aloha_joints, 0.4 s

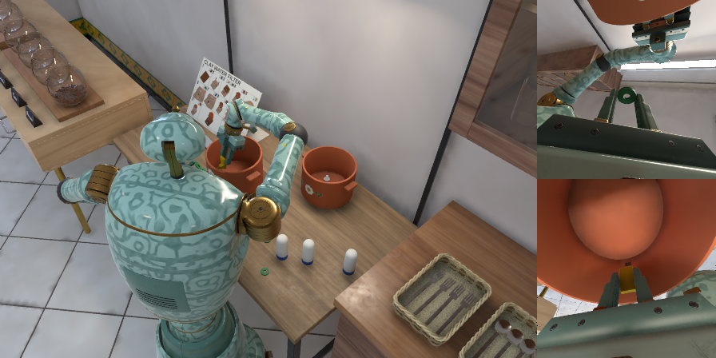R joints 110 7 -107 74 -82 89 67, 485 31 245, -28 20 -94, -57 -82 0, 25. L joints 31 56 -72 125 25 59 -62, 347 86 316, 34 -71 62, 52 69 51, 31. Torso joints 275. Base. Camera -667 -493 1429, 66 20 -72, 28 -96 -1
[0.535, 0.979, -1.253, 2.186, 0.429, 1.029, -1.076, 0.28, 1.913, 0.121, -1.875, 1.286, -1.425, 1.560, 1.172, 0.22, 0.275, 0.000, 0.000, 0.000]

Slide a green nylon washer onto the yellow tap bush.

[0.320, 0.961, -1.259, 2.155, 0.919, 0.967, -1.184, 0.21, 1.915, 0.121, -1.874, 1.288, -1.425, 1.560, 1.173, 0.13, 0.274, 0.000, 0.000, 0.000]
